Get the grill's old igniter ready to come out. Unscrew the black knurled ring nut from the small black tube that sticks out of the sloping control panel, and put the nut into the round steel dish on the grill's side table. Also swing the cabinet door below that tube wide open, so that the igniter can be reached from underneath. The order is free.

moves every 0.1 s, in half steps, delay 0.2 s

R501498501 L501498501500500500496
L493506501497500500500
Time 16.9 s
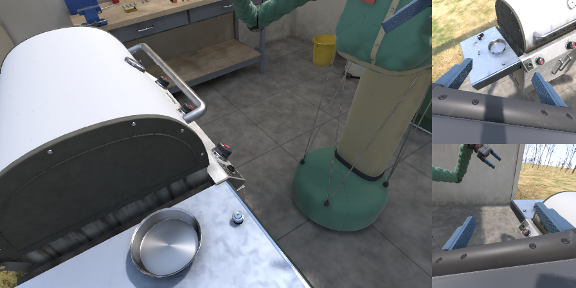C544 R521554487524507403409468475110e546628631 L568543352415550484504537593110e700590308

L479520503494502497487
L457540510490504493500
L439560513486506491491
L431578523482506489500
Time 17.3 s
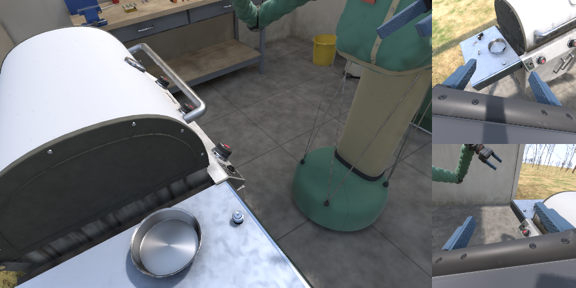C544 R521554487524507403409468475110e546628631 L565546352415551484506539592097e698591307

R503498503 L436586531482506489491
L445588540482506489500
L453590546482506489491
L458588549481506491500
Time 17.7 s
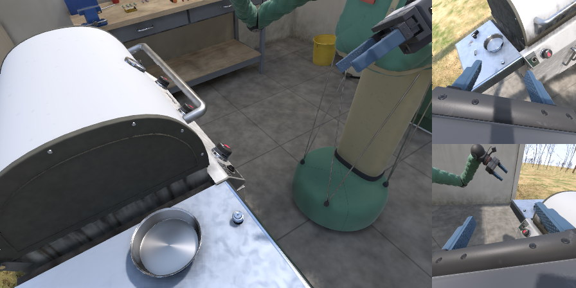C544 R521554487525507403409468475110e546628631 L550563357419555481513550586079e684599308

L461592552481506488490
L464594552481506488500
L463594551481506488491
L461592547482506489500
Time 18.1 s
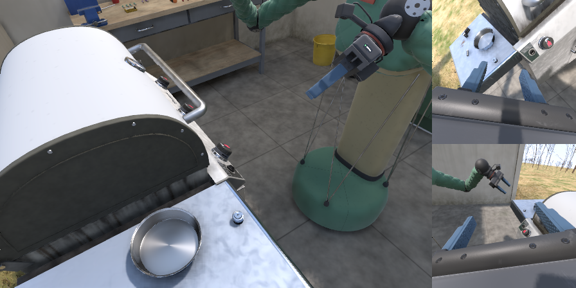C544 R521554487524507403409468475110e546628631 L542580366422558477520558579060e671609312

L457592542481508488490
L452594536481508488500
L446590530481506488494
L442592526481506488500
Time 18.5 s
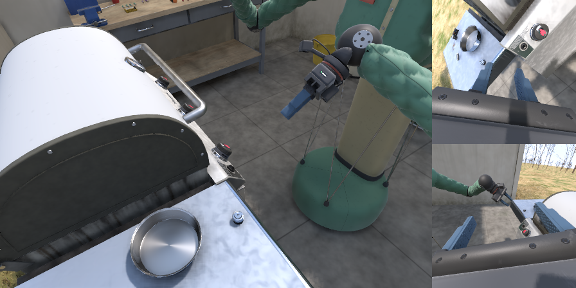C544 R521554487524507403409468475110e546628631 L533601376426561472530567568041e660619318

L441590522482506489500
L441584513484506488500e449488504
L443578506485506489500e440432473
R504496499 L448564496486506491500e442412464
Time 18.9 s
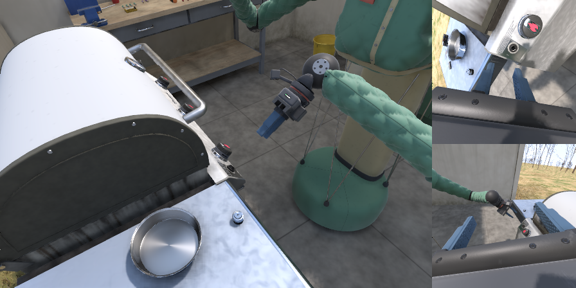C544 R521554487524507403409468475110e546628631 L519623382431564466540573556035e649627324

L463548493489504494500e454434474
L479526492494502497500e471460486
L493508495499502499500
hold
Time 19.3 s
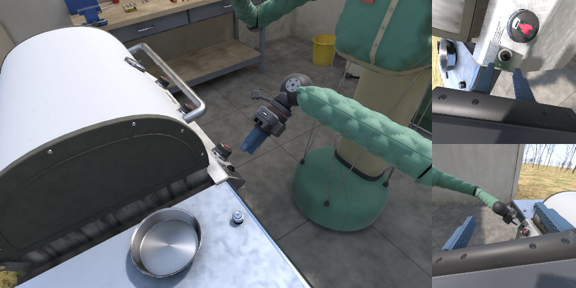C544 R521554487524507403409468475110e546628631 L509635382433564462545576547035e638613319

L504498499
hold
hold
L503496500
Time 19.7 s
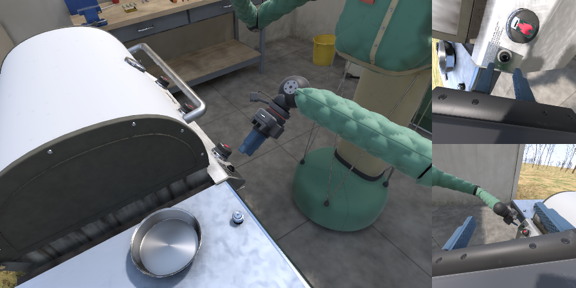C544 R521554487524507403409468475110e546628631 L508636382433564462546576546035e637611318

hold
L504494499
hold
hold
L503498500
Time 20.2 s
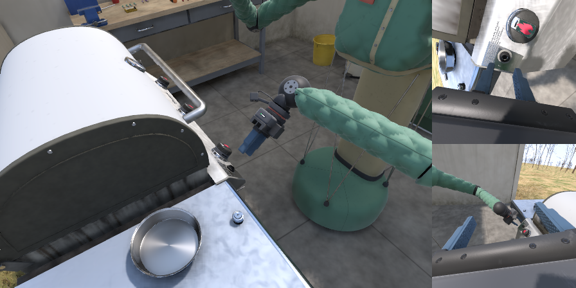C544 R521554487524507403409468475110e546628631 L508636382433564462546576546035e637611318

L503498500497504497500
L501498499472526485500
L500500500443554468500
L499500499427570459500
L499500499425574457500
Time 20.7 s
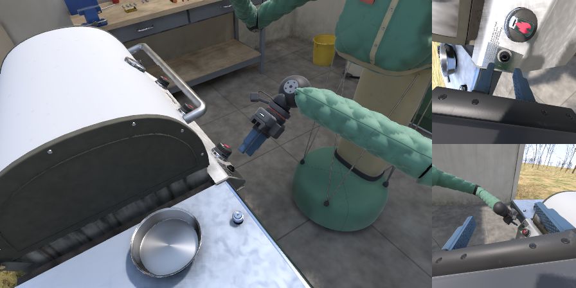C544 R521554487524507403409468475110e546628631 L508636382433564462553577537035e637608317

L501500499424574456500
L500500500425572457500
L500498500425572457500e462412491
L500500500427572456500
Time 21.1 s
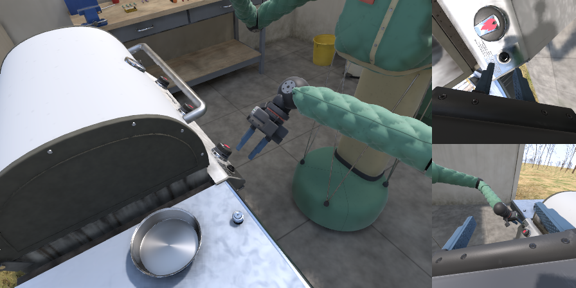C544 R521554487524507403409468475110e546628631 L507637382433564462574556463035e631591312

L500500500425572454500
L500500500425572457500
L500500497424574456500
L499502499428568457500e456408511
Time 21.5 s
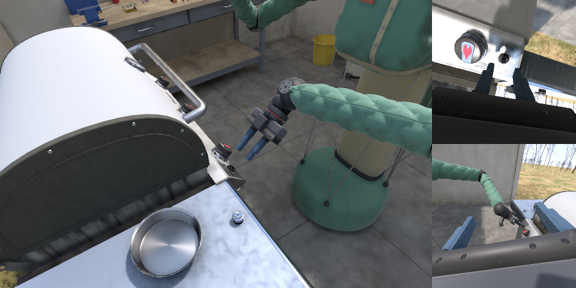C544 R521554487524507403409468475110e546628631 L507637382433564462554506416035e624573310

L486512491453544473500
L474524483482518489500
L471532480497504497500
L472528482
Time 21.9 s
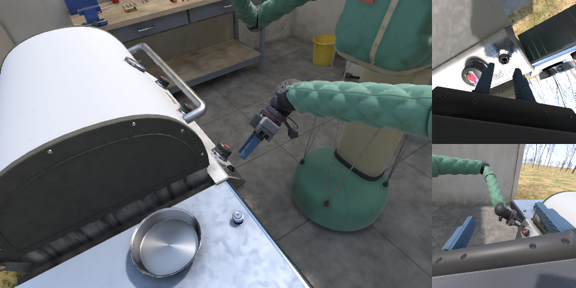C544 R521554487524507403409468475110e546628631 L505639381433564462499448415035e616556312

L479520486
L485512489
L493504495
L497502497
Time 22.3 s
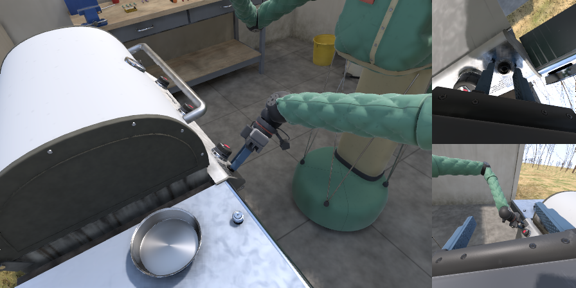C544 R521554487524507403409468475110e546628631 L499645377434564462496447416035e614558313

hold
hold
L503498500500500500465
hold
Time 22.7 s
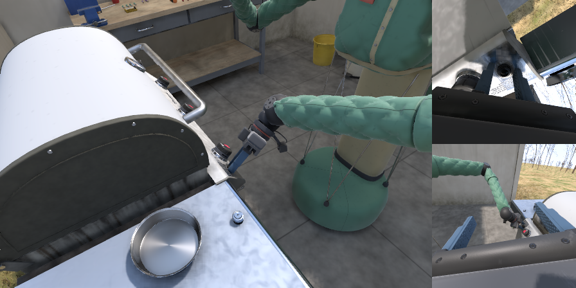C544 R521554487524507403409468475110e546628631 L497647376433564462497447415035e613559314

hold
hold
L503498500504496502500
L503498500529474517500
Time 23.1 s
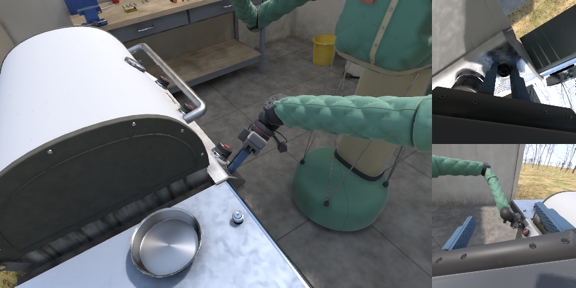C544 R521554487524507403409468475110e546628631 L497647376434564462497447416025e613559314

L503498500558446534500
L503498500573430541500
L503498500577426543500
L503498500579426544500e532596506
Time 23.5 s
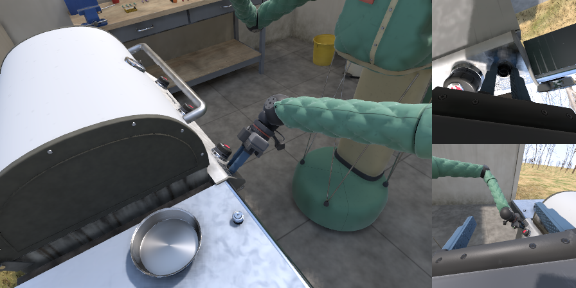C544 R521554487524507403409468475110e546628631 L497647376433564462512459410025e617567313

L501498499577426546500
L503498497579424544500
L503498497577426543500
L503498497576426544500
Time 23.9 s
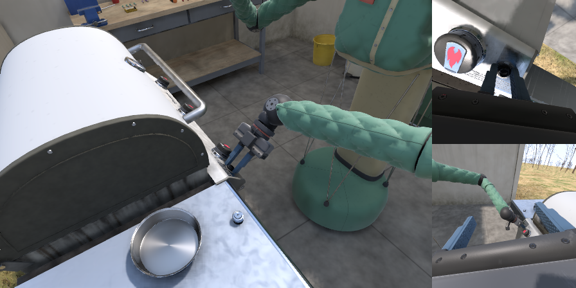C544 R521554487524507403409468475110e546628632 L497647377433564462562520424025e625586313

L503498497575426543500e520580525
L504498499576426544500e509546516
L504498499577426543500e500516508
L504498499576426541500e496504504
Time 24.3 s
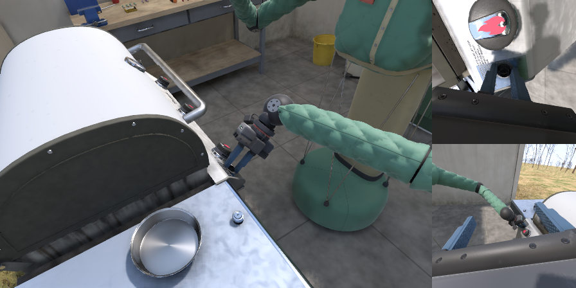C544 R521554487524507403409468475110e546628631 L497647377433564462570572499025e631605317

L504498499575426543500e494502503
L504498499577426543500e494502503
L504498499577426543500e494500503
L504498499577426543500e494500503
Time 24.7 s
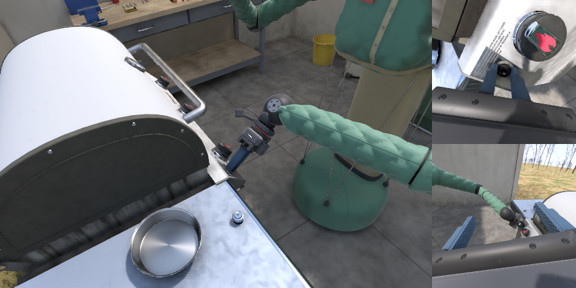C544 R521554487524507403409468475110e546628631 L497646376433564462527568568025e632607318

L504498499577426543500e494500503
L504498499575428543500e494502503
L504498499577426543500e494502503
L503498500576426541500e494502503
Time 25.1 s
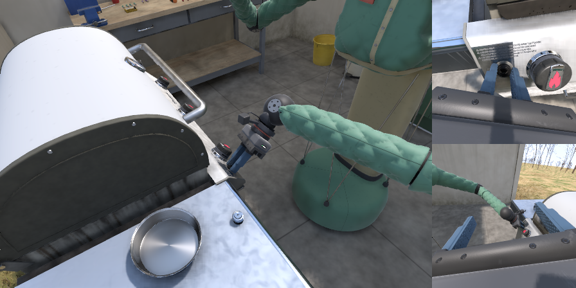C544 R521554487524507403409468475110e546628631 L497646376433564463467519592025e632607318

L503498500576426541500e493502504
L503498500577426543500e494500503
L503498500575430543500e496500501
L503498500547454527500e494502503
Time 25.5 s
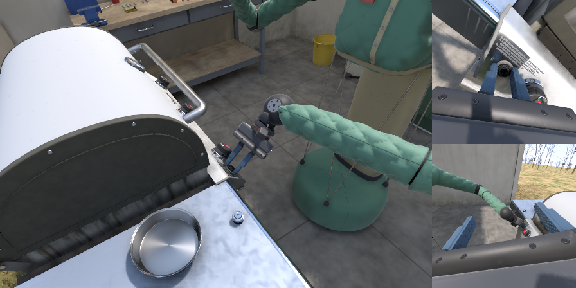C544 R521554487524507403409468475110e546628631 L497646376434564462431465563025e632607318

L503498500518482511500
hold
hold
L503498500500500500510
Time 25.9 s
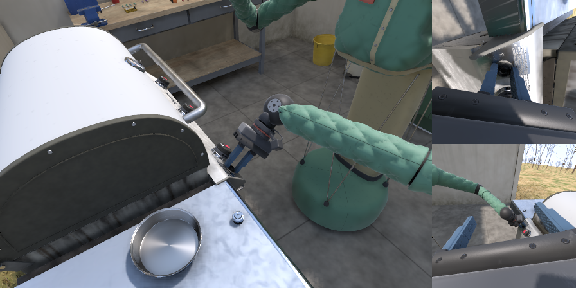C544 R521554487524507403409468475110e546628631 L497646376433564462428431510025e632607318

hold
hold
hold
L503496500486514494500
L503496500457542477500e479450486
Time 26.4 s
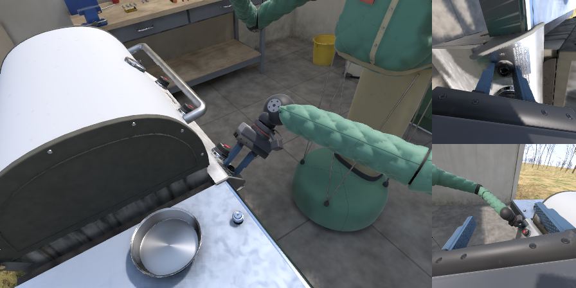C544 R521554487524507403409468475110e546628631 L497647377434564462428431510035e632607318

L503496500434564463500
L503494500425572457500e464412482
L503498500424572456500
L503496497425572457500e459408491
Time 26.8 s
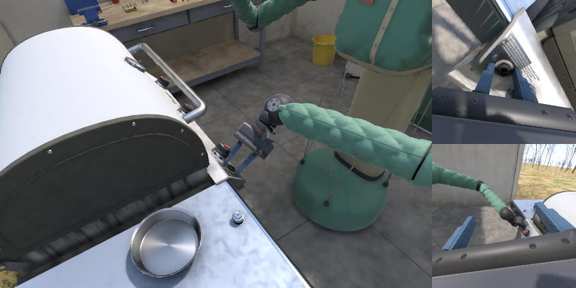C544 R521554487524507403409468475110e546628631 L498646377433564462428457554035e629598315

L503498500424574456500
L504496499425572457500e459410500
L503498500424574456500
L501496499424574456500e451404512
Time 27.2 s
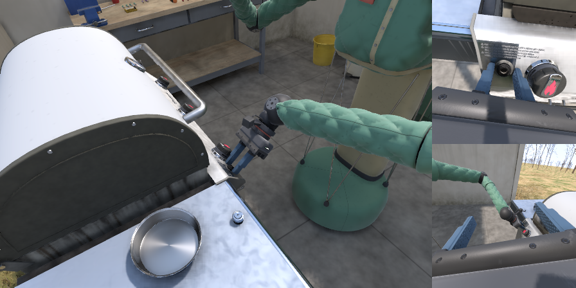C544 R521554487524507403409468475110e546628631 L498646377433564462465518592035e622579312

L503496500424574456500e445398518
Re492502497 L504496499425572457500
L503500500424574456500
L500492500424572456500e437392541
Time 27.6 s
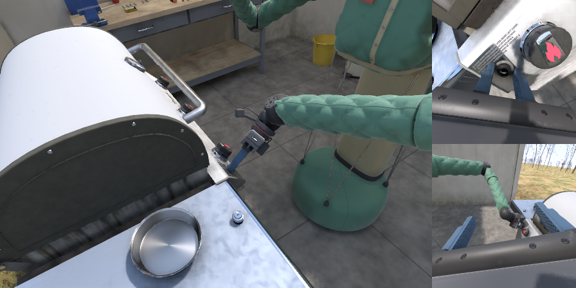C544 R521555487524507403409468475110e546628631 L498647377433564462525568569035e613558314

L504500499424572456500e433392554
L503496500424574456500
L503498500424572456500e429396573
L501496499423572457500e421390592
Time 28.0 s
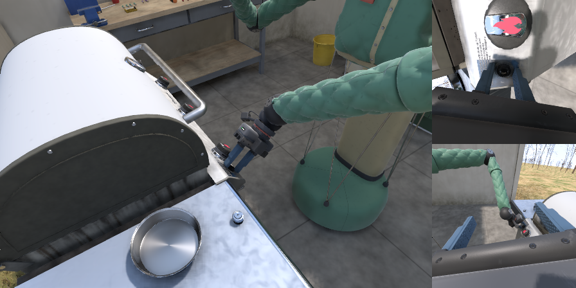C544 R521554487524507403409468475110e546628631 L497646377433564462566575510035e601535322

L501498499425572457500e434418582
L501498499424572456500e463460548
L503498497424572456500e484492518
L506500497424572456500e490506507
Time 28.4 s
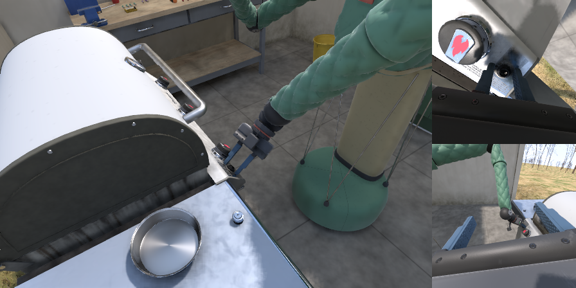C544 R521554487525507403409468475110e546628631 L497646377433564463567530432035e588513337

L503498500439558466500e491506505
L501498501467532482500e491508505
L501498501489510494500
hold
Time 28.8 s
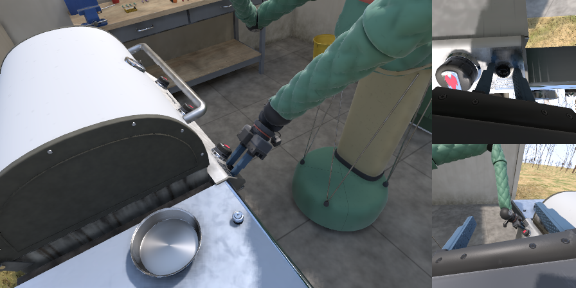C544 R521554487524507403409468475110e546627631 L497647376433564462529476407035e587511339

L503496500500500500465
hold
hold
hold
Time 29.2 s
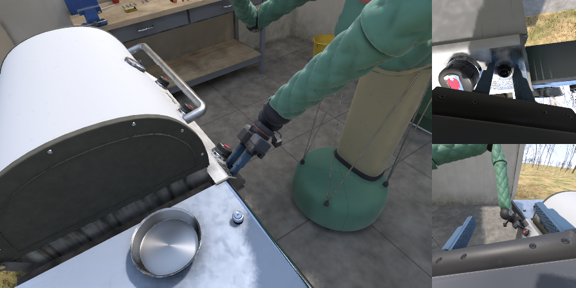C544 R521554487524507403409468475110e546628631 L497647376433564462527473407026e587511340

L503498500515486508500
L503498500544458524500
L504498499568436538500
L504498499575428543500e561618422
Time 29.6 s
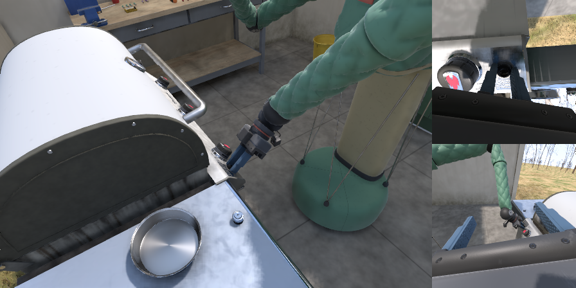C544 R521554487525507403409468475110e546628631 L497647377434564462535482408025e588513338

L504498499577426543500
L503498500576426544500e553614448
L503498500575428543500
L503498500576428541500
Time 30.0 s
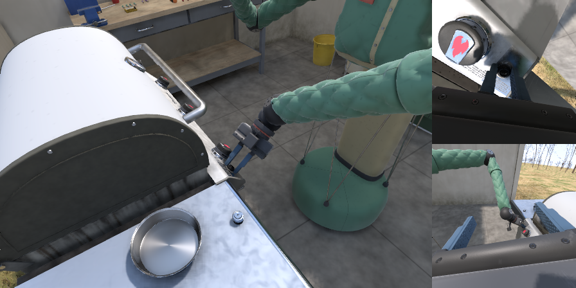C544 R521554487524507403409468475110e546628632 L497647377433564462572543445025e602536321

R503498500 L504498499577428543500e545608478
L504498499579426544500
L504498499577426543500
L504498499577424543500e534600499
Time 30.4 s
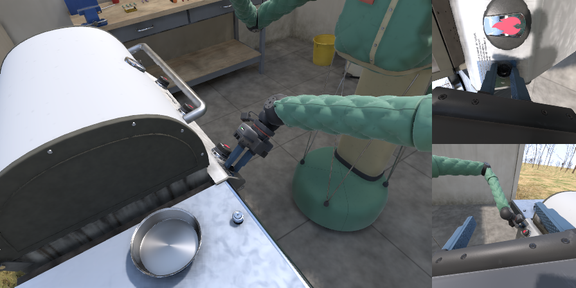C544 R521554487524507403409468475110e546628631 L497646377433564462566574508025e613558314

L504498499577426543500
L504498499576428541500
L504498499579424544500e531596513
L503498500577426543500
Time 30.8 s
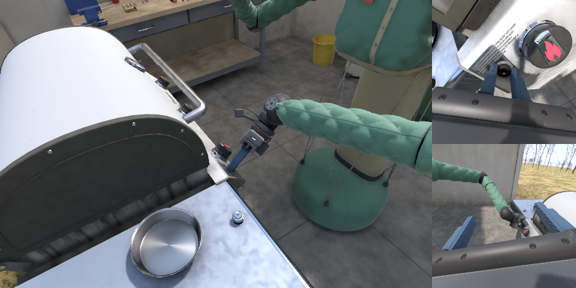C544 R521554487524507403409468475110e546628631 L497646376433564462512560579025e622579312

L503498500577426543500e525590521
L503498500577426543500
L503500500575428543500e515566522
L503500500575426543500e504532513
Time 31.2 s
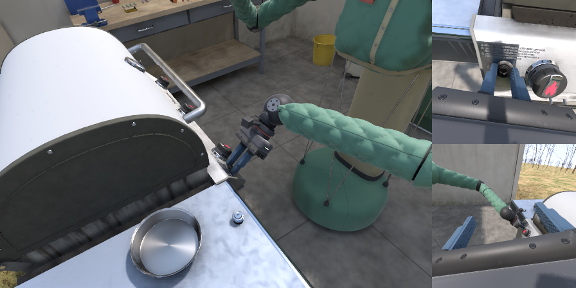C544 R521554487524507403409468475110e546628631 L497646376433564462453503588025e629598315

L503500500577424543500e495510507
L503498500575428543500e494504503
L503498500562440535500e494502503
L503498500533468518500
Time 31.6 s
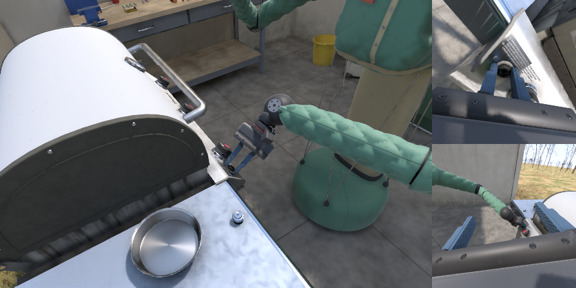C544 R521554487524507403409468475110e546628631 L497646376434564462425446538025e632607318

R504496499
hold
hold
L501498501500500500510
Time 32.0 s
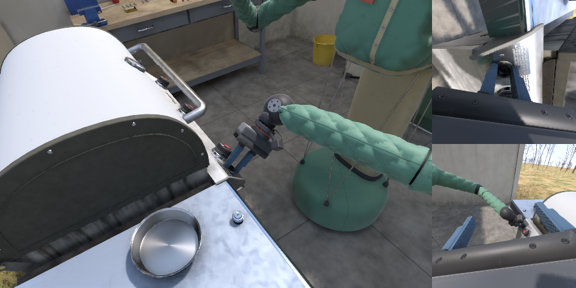C544 R521554487524507403409468475110e546628631 L498646376434565462428431510025e632607318

hold
hold
hold
L504496499486514494500e493480493
L504496499457542477500
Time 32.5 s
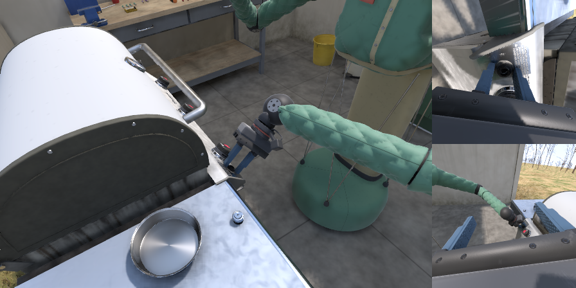C544 R521554487524507403409468475110e546628631 L497647376434565462428432509035e632607318

L503496500434564463500e468422480
L501496501425572457500
L503496500424574456500e464410484
L503498500424574456500e461410490
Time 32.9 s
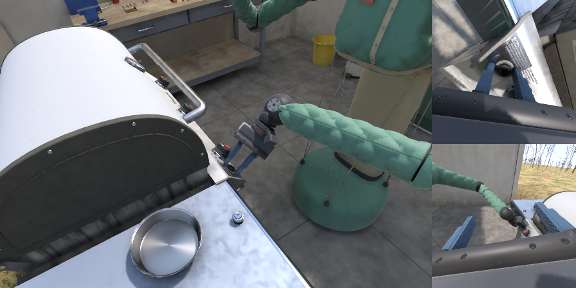C544 R521554487524507403409468475110e546628631 L498646376433564462426444537035e629598315

L503496500424574456500
L504496499424574456500e455406501
L504496499424574456500
L503496500425572457500e453406511
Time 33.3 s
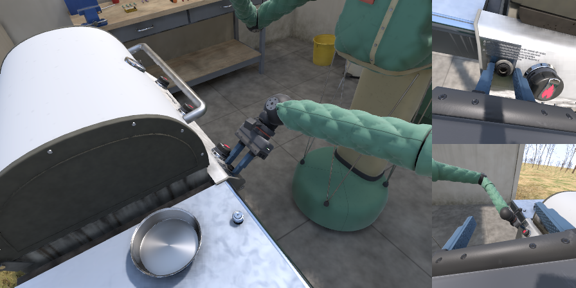C544 R521554487524507403409468475110e546628631 L497646377433564462458510590035e622579313

L501498501424574456500e448404518
L501498499425572457500e448398523
L503498500425572457500
L504494499424572456500e440394541
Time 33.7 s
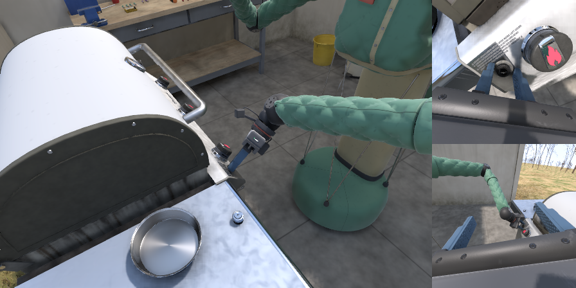C544 R521554487524507403409468475110e546628631 L498646377433564462511559580035e613558314

L504496499424574456500e434388552
L503496500424572456500
L503496500424572456500e425388578
L503502500424572456500
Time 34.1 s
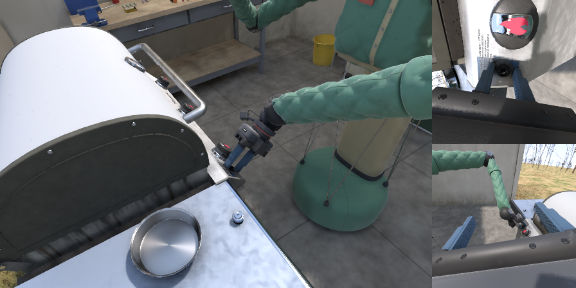C544 R521554487524507403409468475110e546628631 L498647377433564462566575510035e602535321

L501496499425572457500e437416582
L501496499425572457500e463460548
L503498497424572456500e482492519
L504500496425570457500e490506507
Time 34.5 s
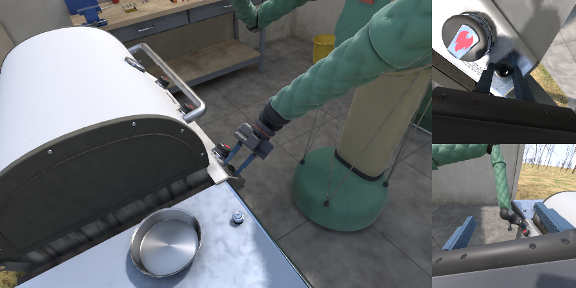C544 R521554487525507403409468475110e546628631 L497646377433564462570537438035e588513337

L503498500438560465500e491506505
L501496501467532482500
L501496501489510494500e493508504
hold
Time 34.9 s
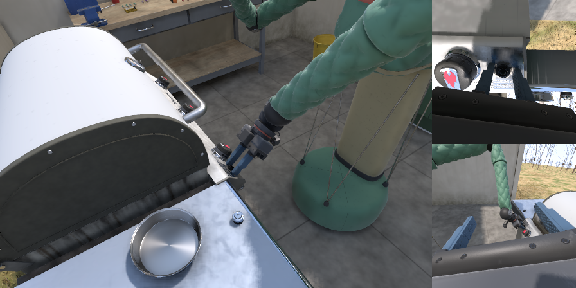C544 R521554487524507403409468475110e546628631 L498647376433564462532479408035e587511339

L503498500500500500465
hold
hold
hold
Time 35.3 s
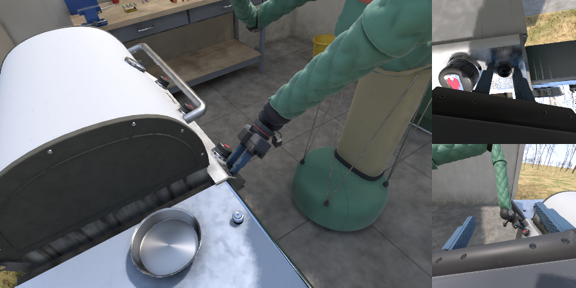C544 R521554487524507403409468475110e546628631 L497646377433564462527473407033e587511339

L504498499515486508500
L504498499544458524500
L504498499568436538500e554606423
L504498499576428544500
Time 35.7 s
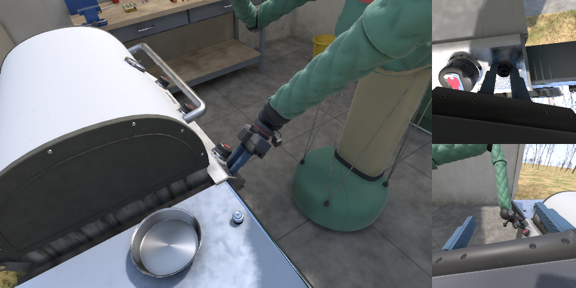C544 R521554487524507403409468475110e546628631 L497646377433564462528474407025e588513338

L504498499577426543500
L503498500577426543500e555620447
L503498500576426541500
Re496498496 L503498500577426543500e548612469
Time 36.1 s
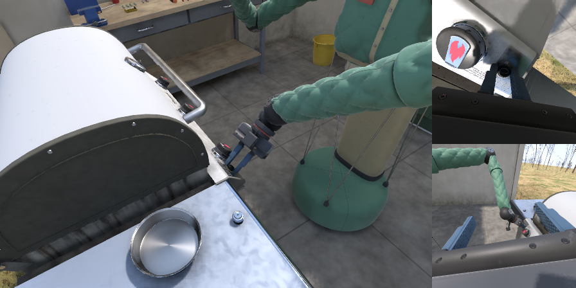C544 R521554487524507403409468475110e546628632 L497646377433564462569536437025e602536321

R503498500 L504498499577426543500
L504498499579426544500e543608485
L504498499579426544500
L504498499577426543500e536598497
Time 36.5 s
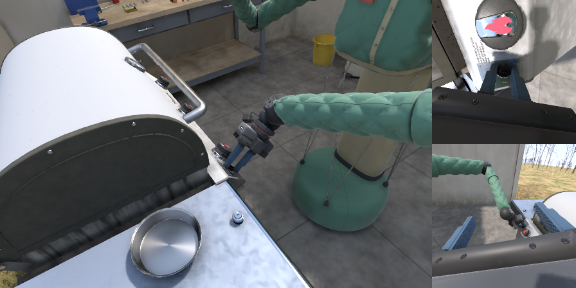C544 R521554487524507403409468475110e546628632 L497646377433564462567574507025e613558314

L504498499577426543500
L504498499579424544500e531594507
L504498499579426544500
L503498500579426544500
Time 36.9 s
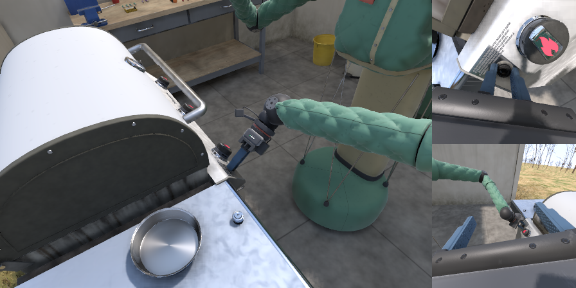C544 R521554487524507403409468475110e546628632 L497646377433564462528569567025e622579312

L503498500577426543500e527594521
L503498500577426543500
L503498500577426543500e515566522
L503498500577426543500e504532513
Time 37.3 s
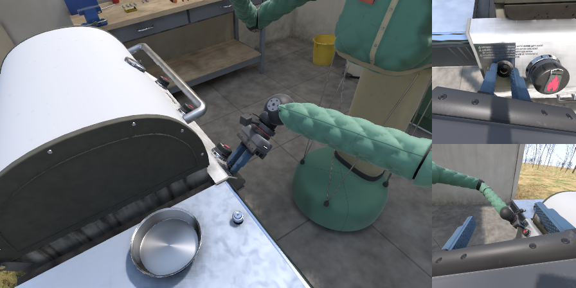C544 R521554487524507403409468475110e546628632 L497646376433564462460512591025e629598315

L503498500577426543500e497508506
L503498500576426544500e496504504
L503498500559440535500e494502503
L503498500535468520500
